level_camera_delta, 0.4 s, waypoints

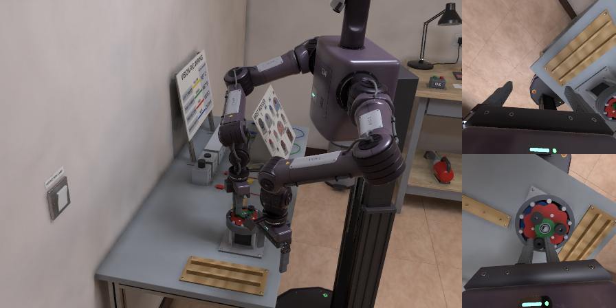R 51 930 1355, 0 100 0, 31 0 -95, 22. L 145 898 1076, 1 100 1, -47 0 88, 109. Base. Camera 1069, 1 47 88, 100 -3 0

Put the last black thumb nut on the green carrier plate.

R500500500500501500515 L500500500500500500500 B500500500
